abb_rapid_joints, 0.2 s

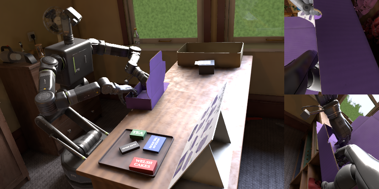R joints 70 52 -69 107 93 -43 -24, 495 -93 822, 10 27 -96, 37 88 28, 51, tips 15 13 124, 21 77 126, 4 80 126, -12 81 121, -27 77 109. L joints 75 36 -83 109 12 -59 13, 597 88 821, 69 33 -64, -49 87 -8, 0, tips 13 -41 123, 22 -52 126, 3 -53 124, -12 -54 122, -27 -49 109. Torso joints 194. Base. Camera 1155 -1167 1446, -42 80 -43, 90 41 -12
T_ROB_R: MoveAbsJ [69.9,51.6,-68.8,107.0,92.6,-42.6,-23.8], vmax, fine, tool0;
T_ROB_R: g_MoveTo 51.1;
T_ROB_R: Set_thumb [15.1,12.7,124.4];
T_ROB_R: Set_index [21.1,77.2,125.8];
T_ROB_R: Set_middle [3.8,80.3,125.8];
T_ROB_R: Set_ring [-12.4,80.9,121.5];
T_ROB_R: Set_little [-27.1,77.0,109.5];
T_ROB_L: MoveAbsJ [75.0,36.5,-83.0,109.4,12.1,-58.9,13.1], vmax, fine, tool0;
T_ROB_L: g_MoveTo 0.0;
T_ROB_L: Set_thumb [13.4,-40.8,123.5];
T_ROB_L: Set_index [21.9,-52.0,126.1];
T_ROB_L: Set_middle [3.3,-53.0,124.3];
T_ROB_L: Set_ring [-12.1,-53.6,121.5];
T_ROB_L: Set_little [-27.4,-48.9,109.3];
Set_torso [194.3];
Set_base [0.0,0.0,0.0];

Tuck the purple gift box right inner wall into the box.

T_ROB_R: MoveAbsJ [70.4,51.2,-68.1,104.4,96.7,-46.1,-29.1], vmax, fine, tool0;
T_ROB_R: g_MoveTo 61.9;
T_ROB_R: Set_thumb [15.4,8.3,124.3];
T_ROB_R: Set_index [21.1,85.2,124.8];
T_ROB_R: Set_middle [3.8,86.3,124.8];
T_ROB_R: Set_ring [-12.6,85.9,121.4];
T_ROB_R: Set_little [-27.1,88.0,109.4];
T_ROB_L: MoveAbsJ [74.9,36.5,-83.0,109.3,12.0,-58.9,13.2], vmax, fine, tool0;
T_ROB_L: Set_thumb [18.5,-74.8,104.5];
T_ROB_L: Set_index [18.5,-27.6,114.3];
T_ROB_L: Set_middle [4.4,-44.3,119.6];
T_ROB_L: Set_ring [-11.5,-48.5,119.4];
T_ROB_L: Set_little [-27.9,-48.5,109.2];
Set_base [0.0,-0.1,0.0];
